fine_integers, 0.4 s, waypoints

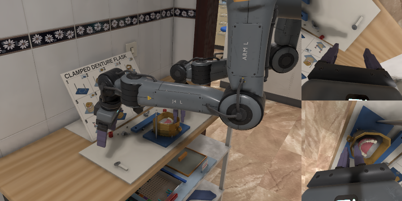R 336 -27 82, 0 0 -100, 81 59 0, 19. L 414 299 141, 24 -1 -97, -41 91 -11, 78. Base. Camera -168 791 633, 56 -70 -44, -78 -62 -1
33623,-2711,8188,14222,27989,36,1885,41353,29860,14107,-6277,28348,-908,7784,0,0,0

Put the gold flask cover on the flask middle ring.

35499,-6423,15319,16757,26508,74,1885,41401,29800,14115,-6276,28346,-916,7784,-9,12,1
